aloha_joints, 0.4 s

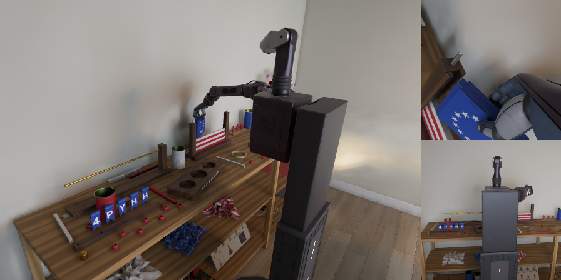R joints 91 40 -104 52 108 -45 -20, 668 -278 219, 1 -5 -100, 90 43 -1, 16, tips 13 25 104, 18 54 105, 4 53 104, -10 52 102, -23 51 91. Torso joints 770. Base. Camera -348 879 701, 58 -72 -37, -77 -64 3
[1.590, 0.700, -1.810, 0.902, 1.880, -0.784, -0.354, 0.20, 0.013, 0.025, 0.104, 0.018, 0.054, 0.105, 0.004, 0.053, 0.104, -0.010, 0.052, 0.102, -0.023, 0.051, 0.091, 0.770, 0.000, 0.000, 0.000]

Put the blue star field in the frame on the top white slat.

[1.595, 0.696, -1.815, 0.918, 1.868, -0.776, -0.310, 0.01, 0.013, 0.045, 0.096, 0.017, 0.042, 0.101, 0.004, 0.047, 0.101, -0.010, 0.048, 0.101, -0.023, 0.050, 0.091, 0.770, 0.000, 0.000, 0.000]
